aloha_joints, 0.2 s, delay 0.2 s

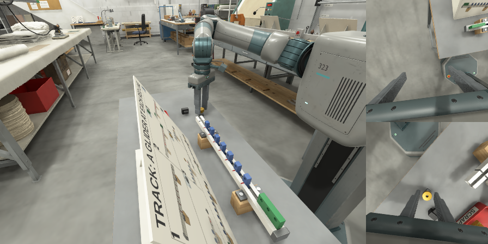R joints 112 56 -108 130 -80 83 -56, 461 -268 33, 0 0 -100, 80 60 0, 42. L joints 19 125 -2 118 128 -90 22, 348 492 240, 0 0 -100, 0 -100 0, 128. Torso joints 564. Base. Camera 686 381 416, -18 -82 -55, -97 23 -3
[0.327, 2.173, -0.037, 2.066, 2.229, -1.573, 0.382, 1.00, 1.952, 0.972, -1.881, 2.263, -1.400, 1.443, -0.974, 0.33, 0.564, 0.000, 0.000, 0.000]

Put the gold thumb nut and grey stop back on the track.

[0.327, 2.173, -0.037, 2.066, 2.229, -1.573, 0.382, 1.00, 1.952, 0.972, -1.880, 2.262, -1.398, 1.445, -0.975, 0.00, 0.564, 0.000, 0.000, 0.000]
